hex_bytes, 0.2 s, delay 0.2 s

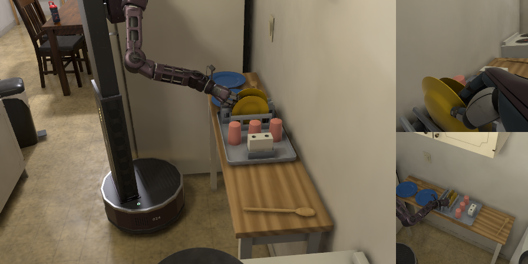R 142 723 1384, 79 56 26, 39 -13 -91, 0, tips 14 32 103, 18 44 105, 7 41 104, -10 38 101, -23 42 92. Base. Camera 871, -2 54 84, 100 4 0

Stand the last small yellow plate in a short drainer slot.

7C07F6824800800800FFF800800800800800800800800800800800800800800800800800800
